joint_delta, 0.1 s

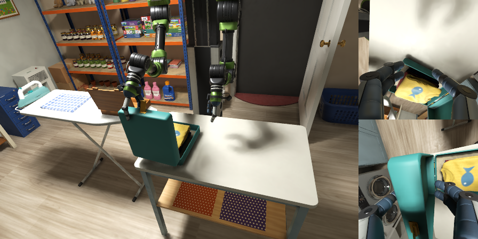R joints -17 46 76 -16 -69 -162, 790 -46 323, 26 0 -97, -96 4 -26, 67, tips 0 -43 146, 12 41 146, -12 41 147. L joints 5 3 121 -2 -87 -158, 512 233 172, 1 -21 -98, 92 39 -8, 57, tips 0 37 145, 12 -36 146, -12 -36 147. Torso joints 665. Base. Camera 1419 519 846, -72 -38 -58, -39 91 -12

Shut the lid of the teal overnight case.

R496481546499472495499t500501499i500500499m500500500 L500500500500500500499t500501500i500500500m500500500 B500500500
